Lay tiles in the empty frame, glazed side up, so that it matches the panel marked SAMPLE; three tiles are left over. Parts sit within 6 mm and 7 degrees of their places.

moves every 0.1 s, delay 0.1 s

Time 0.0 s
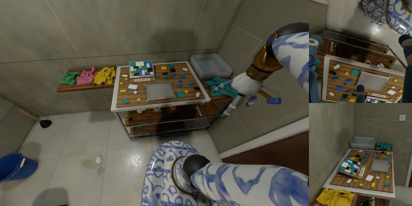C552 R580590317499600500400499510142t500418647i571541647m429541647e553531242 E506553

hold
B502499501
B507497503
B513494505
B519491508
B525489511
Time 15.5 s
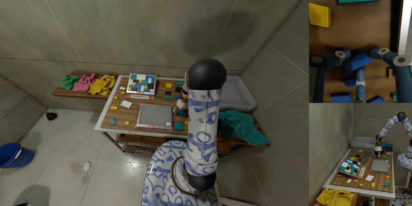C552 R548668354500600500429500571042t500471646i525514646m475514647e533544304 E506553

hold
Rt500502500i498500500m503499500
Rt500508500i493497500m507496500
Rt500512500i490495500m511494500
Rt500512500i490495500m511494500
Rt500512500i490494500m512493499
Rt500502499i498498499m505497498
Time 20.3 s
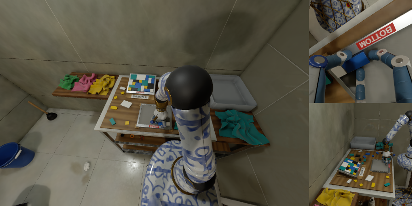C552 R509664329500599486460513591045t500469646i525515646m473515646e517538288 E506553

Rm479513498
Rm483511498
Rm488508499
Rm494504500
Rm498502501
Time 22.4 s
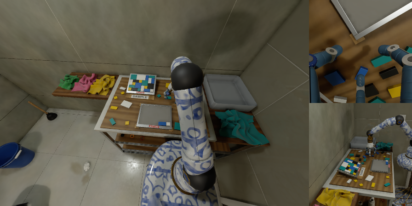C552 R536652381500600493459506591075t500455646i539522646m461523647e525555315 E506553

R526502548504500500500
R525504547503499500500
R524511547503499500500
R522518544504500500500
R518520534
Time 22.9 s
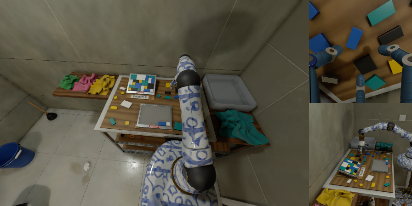C552 R550656407500600497458503591075t500455646i539522646m461523647e537578333 E506553

R513517524
R506511513502500500500
hold
R499500501
hold
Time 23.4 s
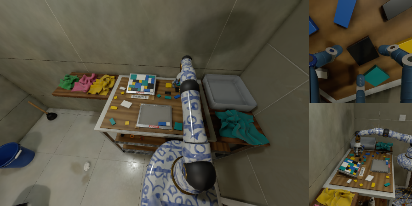C552 R554662416500600500458500591075t500455646i539522646m461523647e541589337 E506553

hold
R500504500
R499510499
R499513500
R499513500
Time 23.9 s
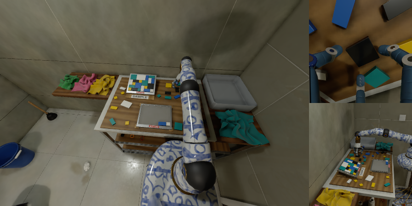C552 R554665416500600500458500591075t500455646i539522646m461523647e541590337 E506553

R500510500
R500507500
R500504500
hold
hold
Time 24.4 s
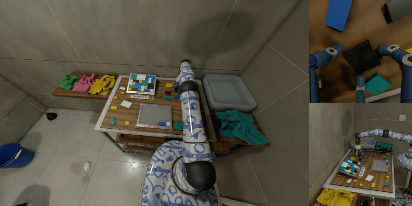C552 R554668417500600500458500591075t500455646i539522646m461523647e541591338 E506553

Rt500505500i495498501m505497500
Rt500511500i490495501m510494500
R501501499t500512500m510494500
Rt500512500i489494500m510494500
Rt500498500i489493500m499500500
Ri488493499
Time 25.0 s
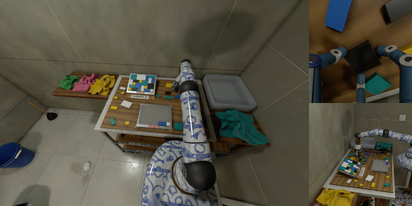C552 R554668416499600500458499591061t500464647i534520647m467521647e541591337 E506553

Rt500505498i497498498m504495498
Rt500511498i492496497m510493497
hold
Ri492495498
R501496500t500507498
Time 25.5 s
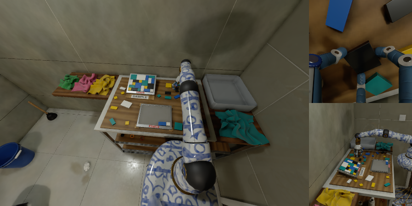C552 R554668416500600500458500591059t500464647i533519647m467521647e541591337 E506553

R501486499i493496498
R496476492500500499500i492495498
R490470479499500498500e480459485
R485475467e473451478
R481487458498500498500e473452472
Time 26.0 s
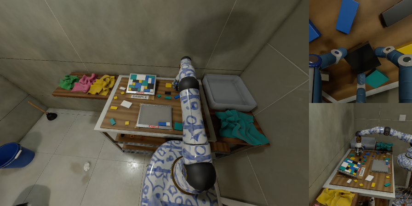C552 R551658410501600500458501591059t500464647i532519646m467521647e534575331 E506553

R479496453498500497500
R478498452498500497500
R478499451497500497500t500508498i493497498
R478499451
R478499451497500498500
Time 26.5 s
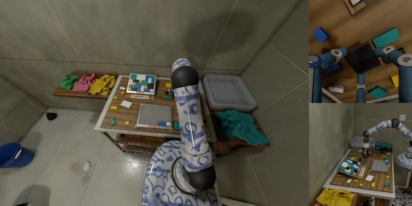C552 R540656384506600498459505591059t500464647i532519646m467521647e522554313 E506553

R478499451497500497500
R478500452497500497500
R477500451497500498500
R478502452498500498500e490484470
R478504453498500498500
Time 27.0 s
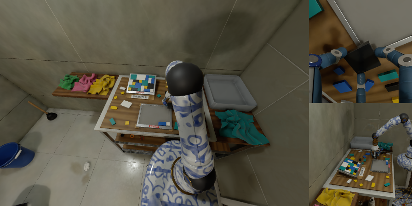C552 R528657357510599495459509591059t500464647i532519646m467521647e517542296 E506553

R480506458497500498500
R485506467
R490505479498500499500
hold
R500500499
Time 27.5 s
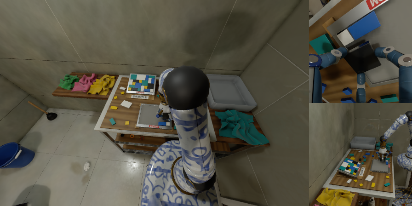C552 R520660339514599492459513590059t500464647i532519646m467521647e515539288 E506553

R500499500
hold
R500502500499500501500
R501507500498500502500
R501509500498500502500
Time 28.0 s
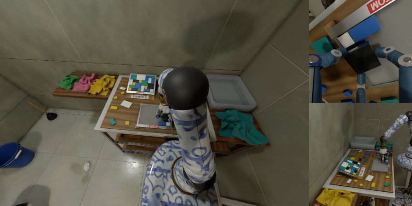C552 R520660339513599491459514590059t500464647i532519646m467521647e515540289 E506553

R501508500
R501506499
R500503498
R500500498
hold
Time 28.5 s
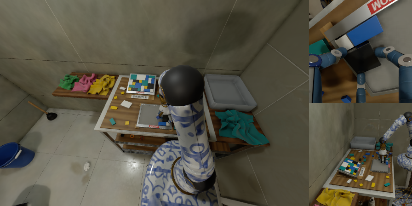C552 R520664338511599489459514590059t500464647i532519646m467521647e515541291 E506553

hold
R500500500
hold
hold
R500499501
R500499502
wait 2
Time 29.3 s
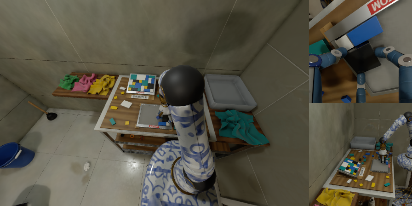C552 R520664339511599489459514590059t500464647i532519646m467521647e515541291 E506553

hold
Rt500504499i497498499m505497499
Rt500501500i499500500m501500500
Rt500499500i501500500m499500500
Rt500498500i501501500m498500500
Rt500497500i502501500m498500500
Rt500497500i503502500m498501500
Rt500496500m498501500
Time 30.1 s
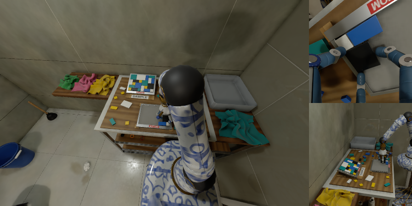C552 R520664339511599489459514590065t500460647i534520646m465522647e515541291 E506553

Ri502501500m499500500
hold
Rm500499500
R500497500
R501493500
R501489500
R500488500
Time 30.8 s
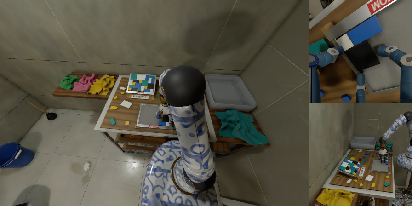C552 R521662339511599490459514590068t500458647i536521646m464522647e516539290 E506553

R500491499
R500495500
hold
hold
hold
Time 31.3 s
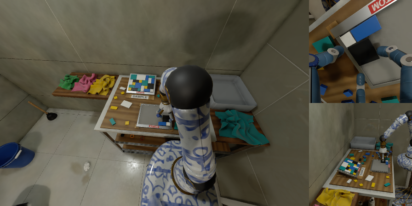C552 R521658339511599489459514590068t500458647i536521646m464522647e517539288 E506553

R515496497502504500500t500506500i496497500m505497500
R530493495504509502500t500511500i491494500m510494500
R542493493505513503500t500512500i490494500m510493500
R548496492505515503500t500503499i497498499m503498499
R549503492505515504500t500506498i492495498m508495497
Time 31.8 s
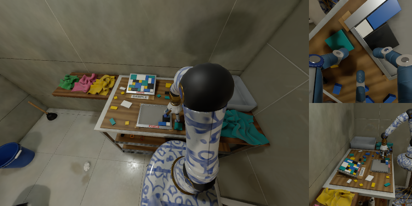C552 R537656336506600495475507597048t500469647i528516646m472516647e526535284 E506553

R547510493505515504500t500502500i498498500m502499500
R537513495503512502500t500505499i495497499m505497499e509503511
R525513496502508501500t500507499i493496498m508496498e504504512
R513508497t500500501i500500501m500500501
R505502499t500503499i496498499m504498499
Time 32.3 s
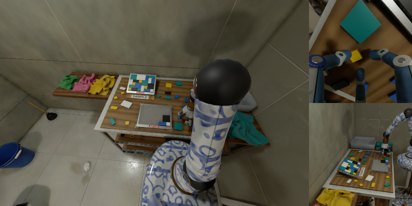C552 R554662334500600500494500600033t500475645i521512645m480512645e532535288 E506553

Rt500496501i504503502m495503502
Ri503502501
hold
hold
R499505499
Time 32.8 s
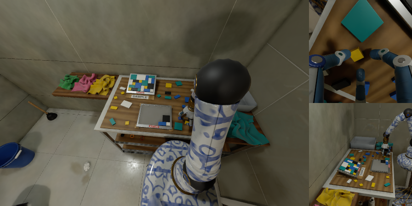C552 R555662334500600500494500600042t500471646i525514646m475515646e532535288 E506553

R499510499
R499512499
R500512499
R500510499
R500507500
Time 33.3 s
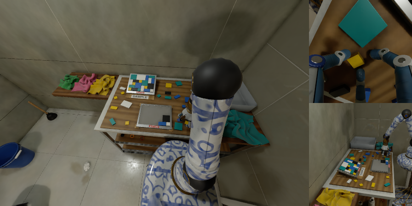C552 R554668333501600500493500600042t500471646i525514646m475515646e532538293 E506553

R500503500
hold
hold
Rt500505500i496498500m505497500
Rt500510500i491495500m509494500
Rt500511500m510494500
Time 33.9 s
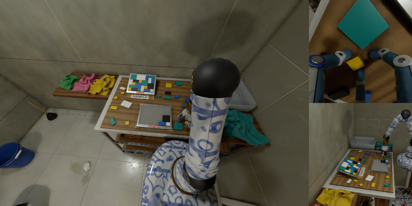C552 R554668334500600500494500600036t500475646i524514647m478513647e532538294 E506553

Rt500511500i490494500m510494500
Rt500501500i498499499m502498499
R500502500500500500500t500503498i497499498m505495497
R500497500t500503497m505494496
R499486500
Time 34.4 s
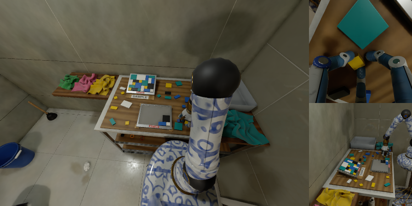C552 R554668333500600500494500600026t500478647i517510645m482512647e532538293 E506553

R491476501498497500500i499499499m504495497
R478472502495493500500
R464477504493491500500
R455489505493490500500
R450498506493489501500m503494498
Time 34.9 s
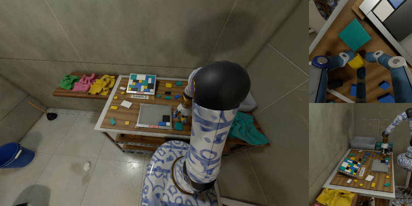C552 R540656335501600492481508598025t500478646i515509644m482512646e528535285 E506553

R447500505492489502500
R447502505492489502500e475511512
R449505505493489502500
R454507504494491502500
R465507503495494502500
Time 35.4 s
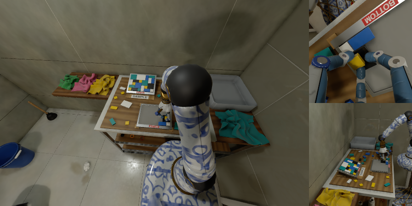C552 R513658336502598479462521590025t500478646i515509644m482512646e515540291 E506553

R477505502497496502500
R490502501
hold
R501500500500500501500
Rm502494498
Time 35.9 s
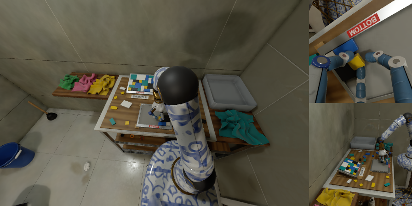C552 R506659337501597476458522588025t500478646i515509644m482512646e513542293 E506553

hold
R500502500499501499500
R500505500498503496500
R499507501498503495500
R499507501499502496500
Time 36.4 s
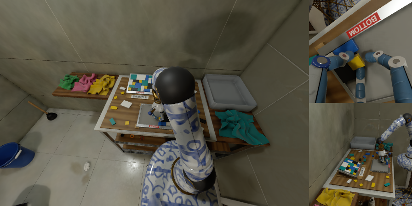C552 R506661337505596474462526589026t500478646i515509644m480511646e510545295 E506553

R500507500499502498500
R500505500
R500504499
R501502499
R501501499
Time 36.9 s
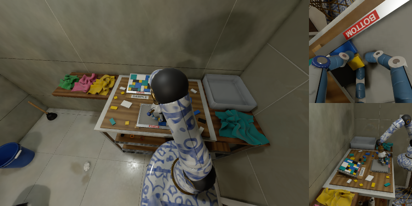C552 R506664337506596473464528589026t500478646i515509644m480511646e509546297 E506553

hold
hold
R500499501
R500499502
hold
hold
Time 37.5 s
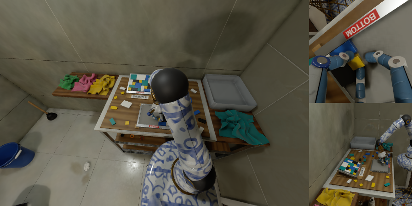C552 R506664337506596473464528589026t500478646i515509644m480511646e509546297 E506553

hold
Rt500502499m502497499
Rt500501500m501500500
Rt500499500i501501500m499500500
Rt500498500i502501500m498501500
Rt500497500i503502500m497501500
hold
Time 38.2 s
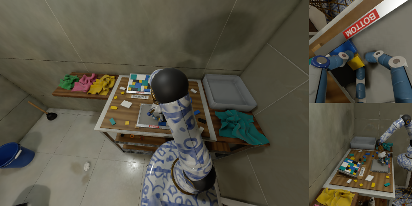C552 R506664337506596473464528589029t500476647i516510644m479512647e509546297 E506553

hold
hold
R501497500
R501493500
R500489500t500499500i502501501
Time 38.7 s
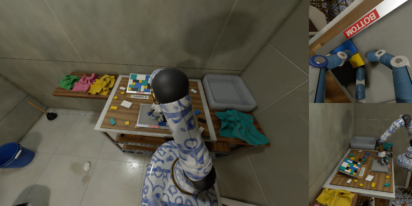C552 R507663337506596473464527589033t500474647i518511644m477513647e509546296 E506553

R500487500i503502502
R500490500i504502502
R500495500
hold
hold
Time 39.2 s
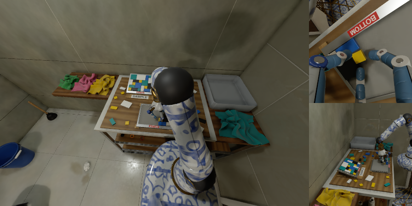C552 R506658337506596473464528589036t500474647i522513646m477513647e511544294 E506553

R513497496501500500500t500498500i503502500m498501500
R528494493503500500500t500497500
R539493490504500501500
R545494489505501501500t500499500m499501500
R547496488505501500500e521487484
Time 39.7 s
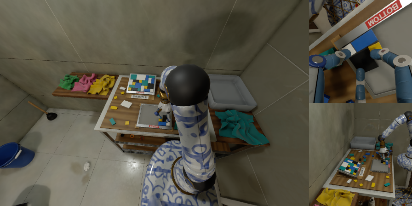C552 R522656334505598479464521591042t500471647i525515646m475514647e520538289 E506553

R547497488505501500500e519490486
R547499488505500500500
R548499488505500500500
R548499488505501500500
R547500488504501500500
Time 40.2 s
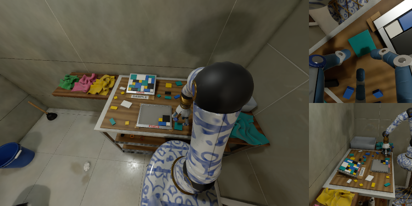C552 R548655328502599489465511593042t500471647i525515646m475514647e532533282 E506553

R547501488504500500500
R547503488505500500500
R546507488505501500500
R543511489505501500500
R534512491503501500500
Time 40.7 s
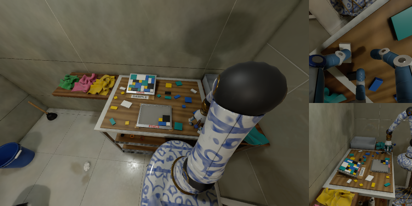C552 R573659322500600498466502594042t500471647i525515646m475514647e541533282 E506553

R525511493502500500500
R514507497
hold
hold
hold
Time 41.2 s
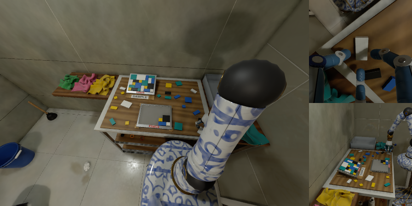C552 R580662320500600500466500594042t500471647i525515646m475514647e544534286 E506553

hold
hold
R500504500
R500509500
R499512501
R499512501
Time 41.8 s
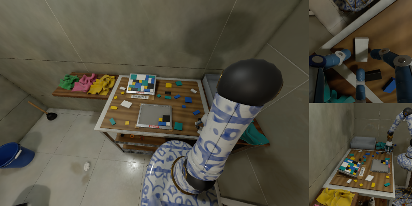C552 R580664320500600500466500594042t500471647i525515646m475514647e545536289 E506553

R500510500e501505511
R501507499
R500503500
R500501500
hold
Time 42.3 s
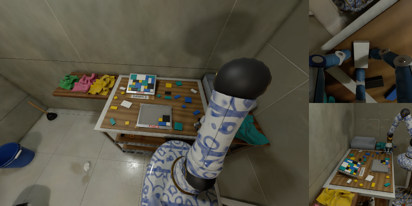C552 R580668320500600500466500594042t500471647i525515646m475515647e546537293 E506553

hold
Rt500506500i496497500m505497500
Rt500511500i491495500m510494500
Rt500513500i490494500m511494500
Rt500514499i490494500m511493500
Rt500507499i497498500m502499499
Rt500506497i495497497m506497497
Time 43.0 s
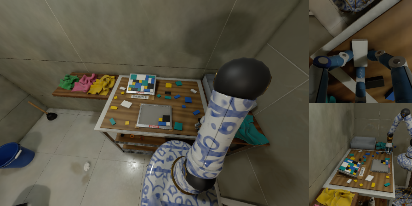C552 R580668320500600499466501594027t500477649i519511648m483510648e545537293 E506553

Rt500508495i493495495m508496494
hold
R499496501i493496496m507496496
R499486501t500508497m506496497
R492477502501498499500t500505498i495497498m504497499
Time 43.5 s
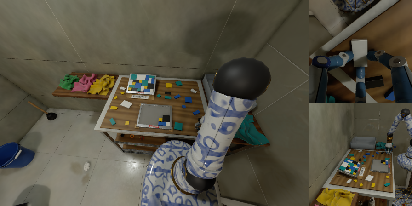C552 R580668320500600500466500594026t500478647i519511646m483510646e545537292 E506553

R479472505500494497500
R466477508499491496500t500505498i494496498m505497498
R456488509499489495500t500506498m506497497
R451497510498489495500i493495497m507496497
R449500511498489496500m506497497
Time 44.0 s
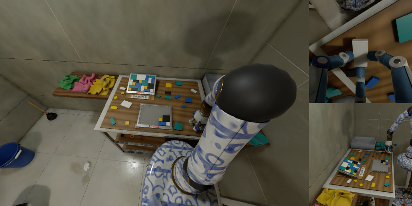C552 R566656323506600500454503589027t500478647i519511647m483510647e538531277 E506553

R449500511499489496500m507496497
R450499511499489496500
R449500511498489496500
R449500511497490496500
R449500510497490497500e473507507
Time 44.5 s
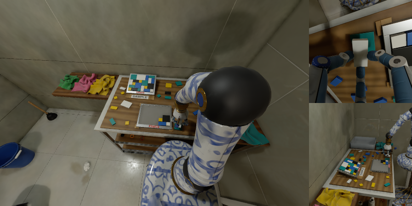C552 R536656329518598499436512576026t500478647i519511647m483510646e526533278 E506553

R450501510498489497500
R450503510498489496500
R452505510497490496500
R457506509497491497500
R466507507498493498500i492495496m506497498
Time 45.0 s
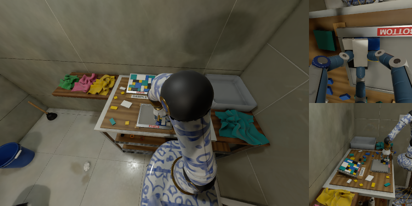C552 R509658334526596498424522561026t500478647i519511647m484510646e509539283 E506553

R479505504499496500500t500505498i493496497m505498498
R492502502t500506498i492495497m506498498
Rt500504498i495496497m504498498
Ri494496497
hold
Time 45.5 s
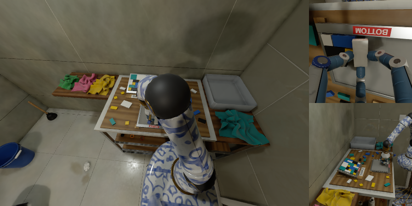C552 R502660336527596498421524557027t500478647i519511646m483510646e506541284 E506553

hold
hold
R501499500
hold
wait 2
R500503502
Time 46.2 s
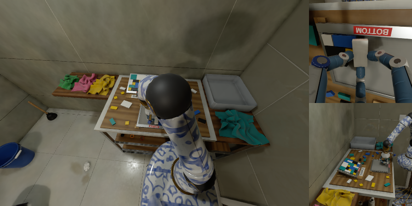C552 R502659336527596498421523557027t500478647i519511646m483510646e507541284 E506553

R500506502501501501500
R500507502
R500506501501501501500
R500505500
R500504500
